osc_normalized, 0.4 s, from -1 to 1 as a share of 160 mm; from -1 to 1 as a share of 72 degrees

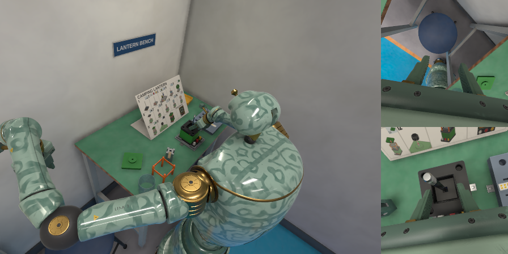R 476 -208 120, 54 15 -83, 26 -97 0, 49. L 457 547 254, 0 0 -100, 67 -74 0, 58. Base. Camera -75 497 923, 47 -57 -67, -63 -75 20

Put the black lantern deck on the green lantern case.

[0.001, -0.002, -0.062, 0.000, 0.001, -0.007, 0.21, 0.000, 0.000, 0.000, 0.000, 0.000, 0.000, -0.06, 0.000, 0.000, 0.000]
